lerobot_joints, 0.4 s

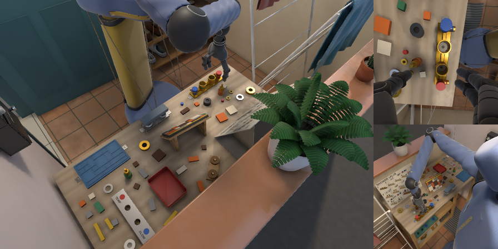R joints 91 41 -115 129 -70 -16 23, 534 -182 115, 1 -1 -100, -89 46 -1, 103, tips 0 -68 177, 15 58 178, -15 58 178. Torso joints 810. Base. Camera 722 -1112 1009, -19 51 -84, 93 36 1
{"j1.pos": 90.5, "j2.pos": 40.7, "j3.pos": -115.2, "j4.pos": 128.6, "j5.pos": -70.4, "j6.pos": -15.7, "j7.pos": 22.8, "grip.pos": 68, "thumb_x.pos": 0.0, "thumb_y.pos": -68.1, "thumb_z.pos": 177.0, "index_x.pos": 15.2, "index_y.pos": 58.2, "index_z.pos": 178.0, "middle_x.pos": -15.2, "middle_y.pos": 57.5, "middle_z.pos": 177.9, "t1.pos": 810.2, "forward.pos": 0.0, "left.pos": 0.0, "turn_left.pos": 0.0}

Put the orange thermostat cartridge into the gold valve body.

{"j1.pos": 90.8, "j2.pos": 41.5, "j3.pos": -115.0, "j4.pos": 127.4, "j5.pos": -70.4, "j6.pos": -14.4, "j7.pos": 21.0, "grip.pos": 47, "thumb_x.pos": 0.0, "thumb_y.pos": -52.8, "thumb_z.pos": 176.5, "index_x.pos": 15.2, "index_y.pos": 39.0, "index_z.pos": 178.0, "middle_x.pos": -15.2, "middle_y.pos": 38.2, "middle_z.pos": 177.9, "t1.pos": 810.2, "forward.pos": 0.1, "left.pos": 0.0, "turn_left.pos": 0.0}
